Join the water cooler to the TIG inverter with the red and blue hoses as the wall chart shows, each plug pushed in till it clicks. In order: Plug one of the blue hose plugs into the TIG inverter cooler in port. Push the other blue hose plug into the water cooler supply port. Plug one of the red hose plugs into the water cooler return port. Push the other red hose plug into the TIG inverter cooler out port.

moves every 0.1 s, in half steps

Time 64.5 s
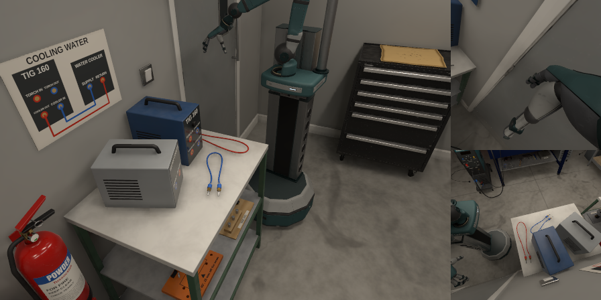C537 R481631663500600499402500522096t515488623i521606624m504606625e591548643

hold
Rm500498500
Ri498500500m500481499
Ri496500500m500456485
Ri495500500m501445462
Rm502459456
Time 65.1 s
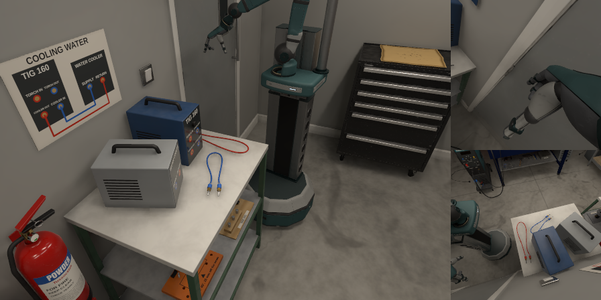C537 R481631663500600499402500522081t515488623i518606624m504561609e591548643

Ri498500500m502482469
Rm501496487
Rm500499493
Rm500500495
B500500502
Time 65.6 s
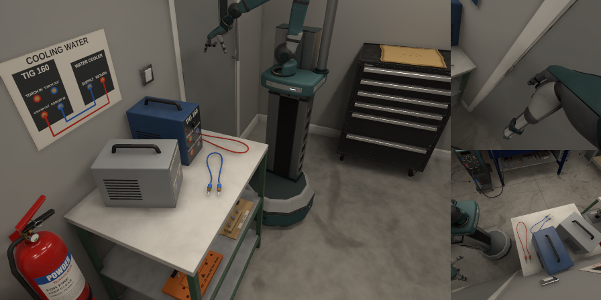C537 R481631663500600499402500522072t515488623i516605624m506544575e591548643

B500500506
B500500513
B500500520
B500500526
B500500532
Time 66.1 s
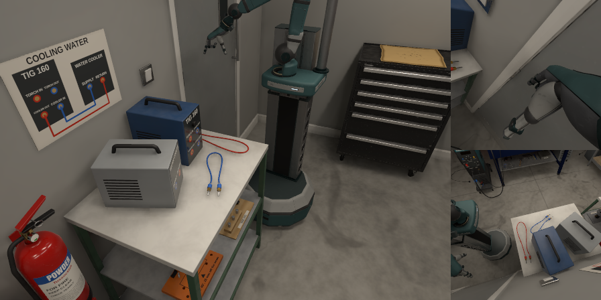C537 R481631656500600499401500515072t515488623i516605624m506544574e592548644

B500500538
R501500498 B500500545
B500500550
B500500555
B500500559
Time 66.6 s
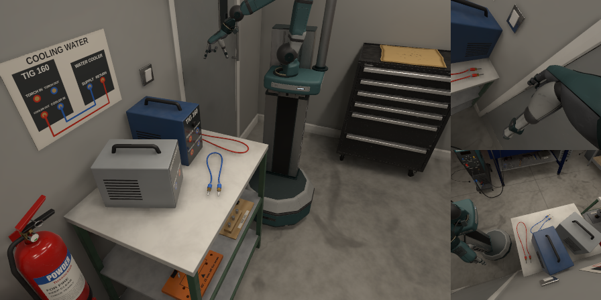C537 R483631637500600499400500497072t515488623i516605624m506544574e594548645

B500500564
B500500569
B500500572
B500500575
B500500578
